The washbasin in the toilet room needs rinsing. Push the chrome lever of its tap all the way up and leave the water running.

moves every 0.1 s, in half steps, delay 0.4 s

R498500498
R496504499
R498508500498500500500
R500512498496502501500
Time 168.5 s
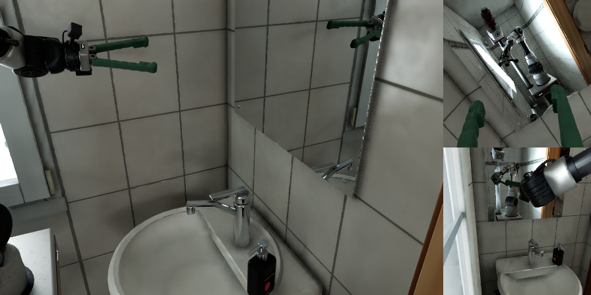C527 R457549471593507535530536412096e367513370

R504518499492502503500
R508524499490504503500
R512532498487504504500e508496542
R514538498483504506500e508496544
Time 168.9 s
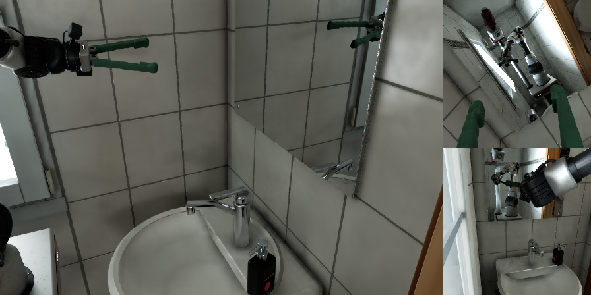C527 R457550471594507535530535411096e367513370

R517544494481506507500e514498544
R519550495478506509500e519498547
R524558491476504511500e523498548
R526562490476504513500e527498548
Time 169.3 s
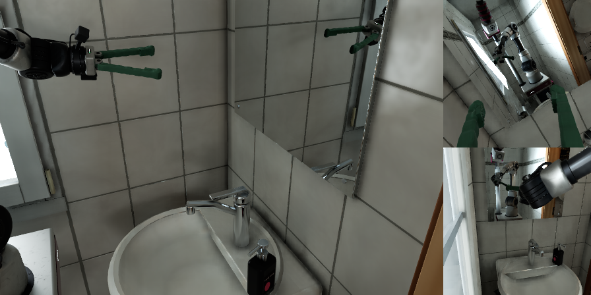C527 R460555470594513531527528408096e367512373

R526568486476504515500e531500551
R528572486475504517500
R529576482475504519500
R529580478475502521500
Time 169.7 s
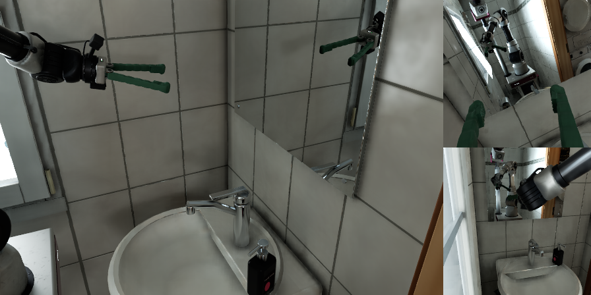C527 R465566469594524525522513403096e368512379

R526580477476500523500
R524580475478500525500e560508535
R524578473480500525500e567510528
R527586468482498528500e575512523
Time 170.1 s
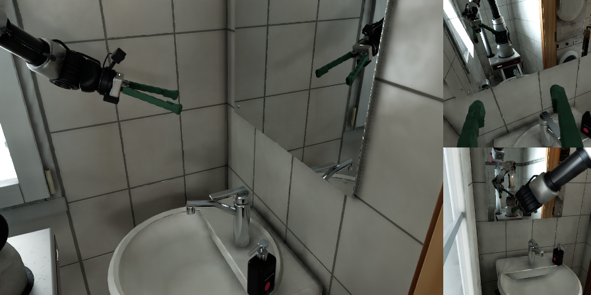C527 R473581466591539516518497402096e373512387

R524580471486496526500e575512515
R516570474488496525500e574512507
R514564474492496525500e575514499
R514558476497494524500e574516493
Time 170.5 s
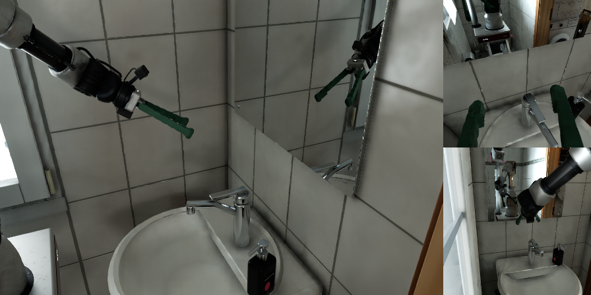C527 R478598460582557508520485403096e380513392

R514554476499494522500e575518487
R511546477499494520500e573518482
R509540481501494518500e570520478
R511534483504494515500e567520473
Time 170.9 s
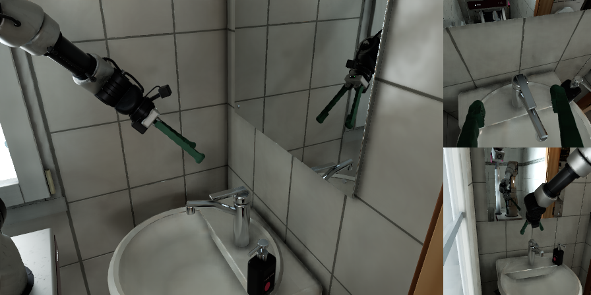C527 R483612455569572506527482405096e391515392

R511528483506494513500e565522469
R508522487506496511500e561520469
R508516487507496509500e557520468
R507514491507496507500e553520469
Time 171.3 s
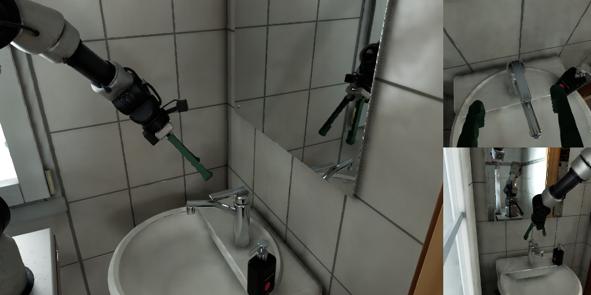C527 R486621451557582509534487407096e400516389

R507510491507496505500
R505506493505498505500
R503504494504498503500
R503504494504498503500
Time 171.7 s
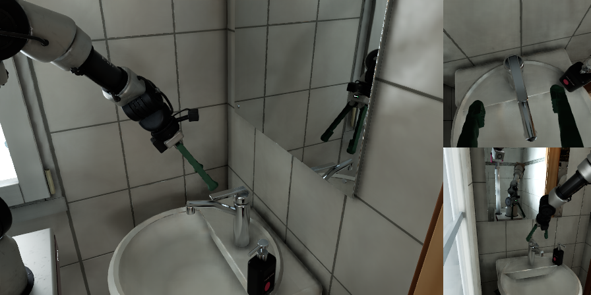C527 R488625448550586515538494408096e407518383

hold
hold
hold
hold
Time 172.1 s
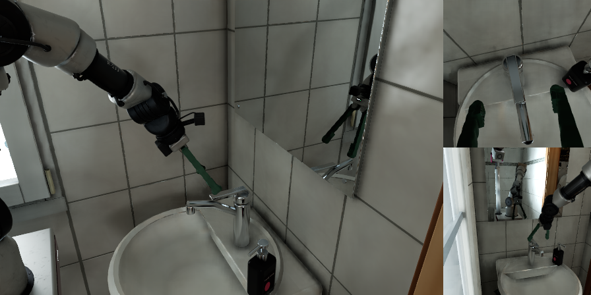C527 R490626447546587519540499408096e409519379

hold
R496504497
hold
R496504499
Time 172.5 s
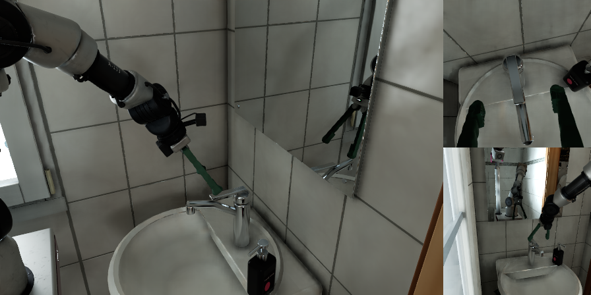C527 R490626446545587520540500408096e410520378

hold
R498502500
R498502500500500498460
R506516503500500498460
R513538508500500500460
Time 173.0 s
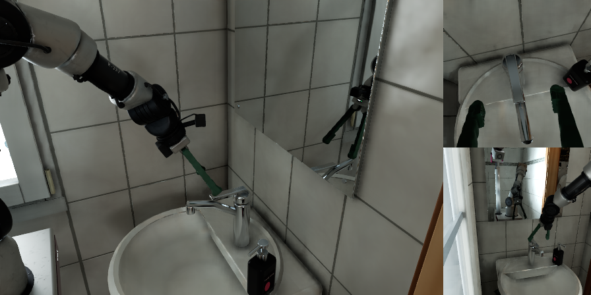C527 R490627446545587520540500408096e410520378

R521556511500500500500
R525562512
R519556509
R513544506e562538505
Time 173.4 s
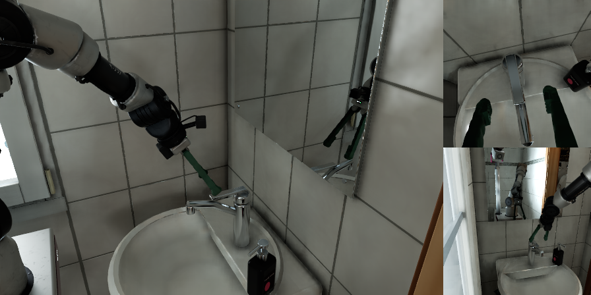C527 R491629447546587520540500408064e411520378

R508526503e547530497
R500512500500500498500e533520495
R496504499e525514496
hold
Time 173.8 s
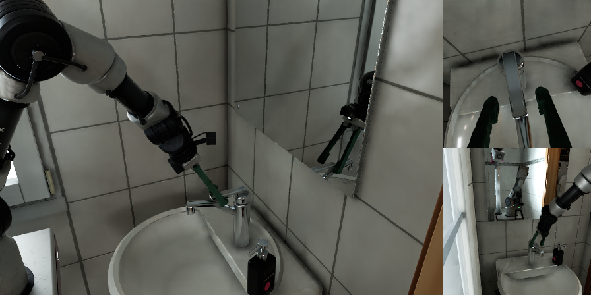C527 R496641449545587520540500408055e422525383

R498504498500500498460
R498504500500500498460
R496504499500500498460
R498504500500500500469
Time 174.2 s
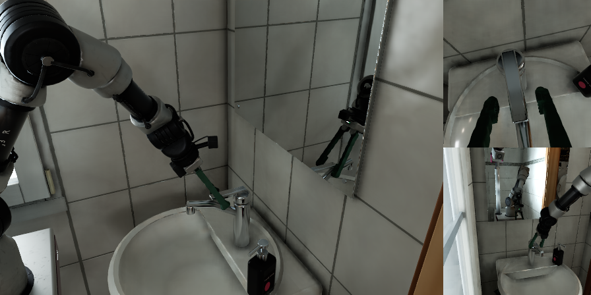C527 R496642449545587520540500408055e424527383

hold
R498500500
R500492502
R504482503
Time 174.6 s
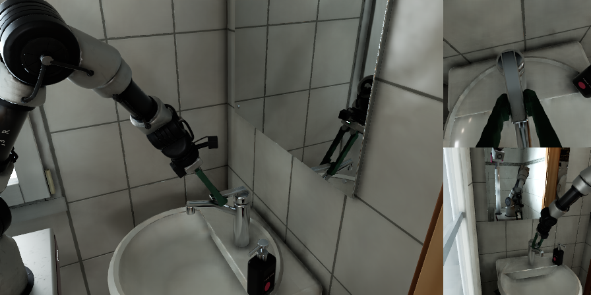C527 R497642449545587520541500409018e424527383

R508478503
R509476505
R509478505
R510482503
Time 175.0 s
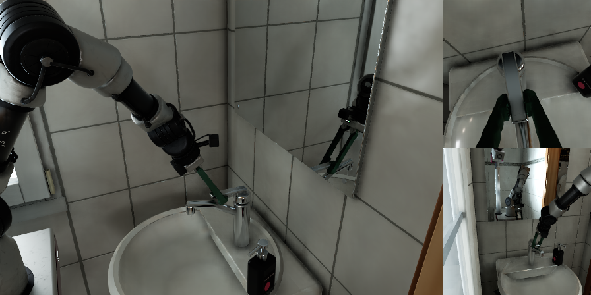C527 R497641449544587520540500409017e424527382

R508484503
R504492503
R504492503
hold
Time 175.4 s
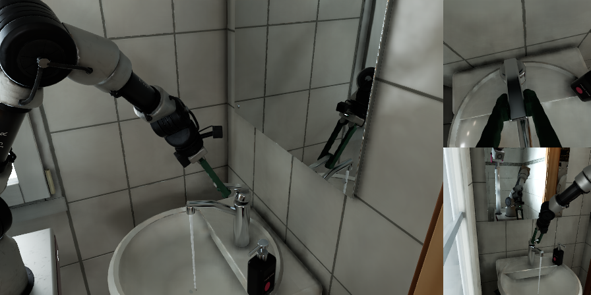C527 R499636451544587520540500408017e424527380

hold
R504490503501500496540
R506488503501500496540
R502484500501500496540
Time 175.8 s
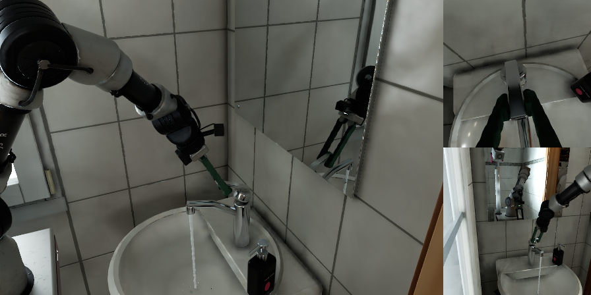C527 R500635451544588520540500409017e424527380

R496488497500500498540
R490472497500500498537
R485452494
R469436487
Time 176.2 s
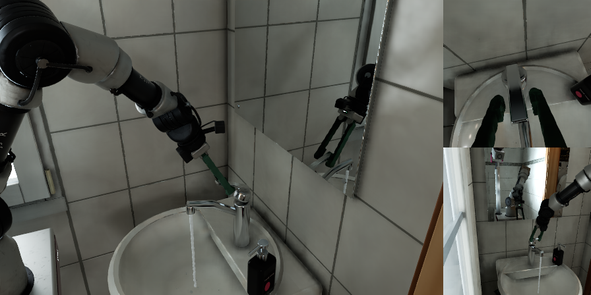C527 R501633451545587520541500409050e424527380

R458426482
R453430479
R454440481
R462456484
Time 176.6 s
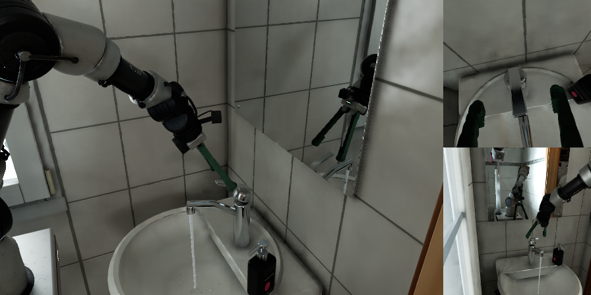C527 R498625450546587520541500409096e419524378

R470468485
R481480489
hold
hold
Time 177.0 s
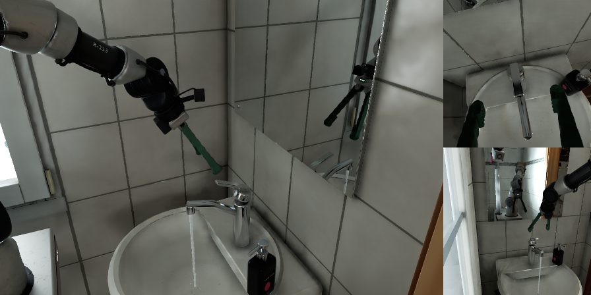C527 R489610446546586520540499409096e402517375

hold
hold
hold
R494494497
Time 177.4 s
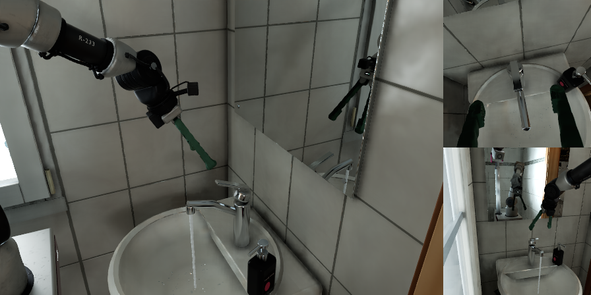C527 R487607445546587520540500409096e396515374

hold
R493494495
hold
hold
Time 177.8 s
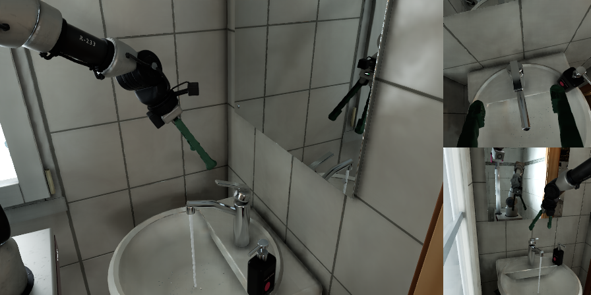C527 R487607445546587520540500409096e396515374

hold
hold
hold
hold
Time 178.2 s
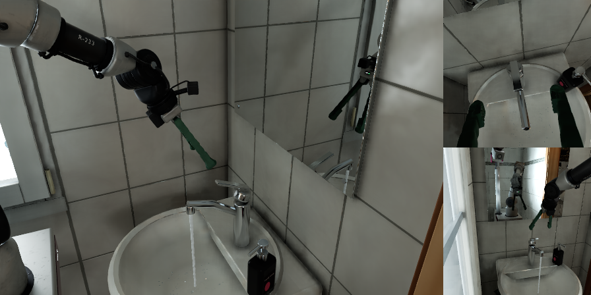C527 R487607445546587520540500409096e396515374

hold
hold
hold
hold
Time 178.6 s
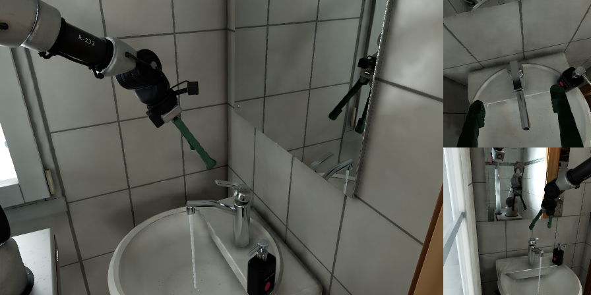C527 R487607445546587520540500409096e396515374

hold
hold
hold
hold
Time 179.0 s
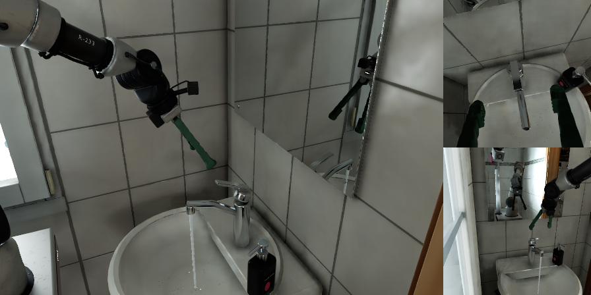C527 R487607445546587520540500409096e396515374

hold
hold
hold
hold
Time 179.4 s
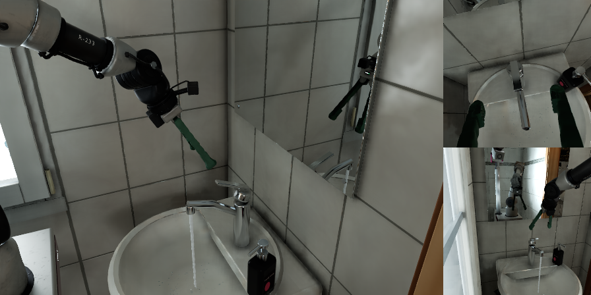C527 R487607445546587520540500409096e396515374

done
